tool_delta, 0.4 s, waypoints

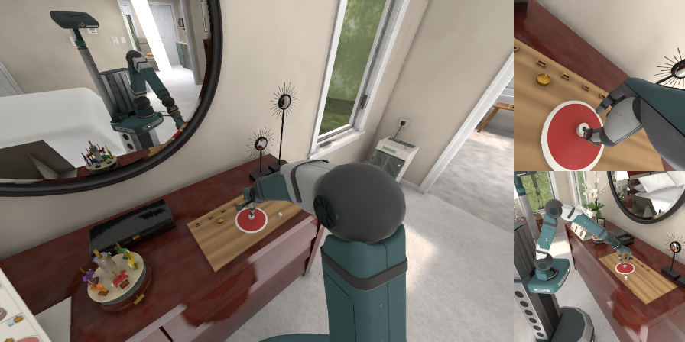R -30 599 530, 0 100 0, -35 0 94, 20, tips 15 23 125, 15 71 125, 7 44 74. Base. Camera 675, 0 60 80, 100 0 0

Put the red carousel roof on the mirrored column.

R494497542501499501501t500499500i500501500m500500500 B500500500
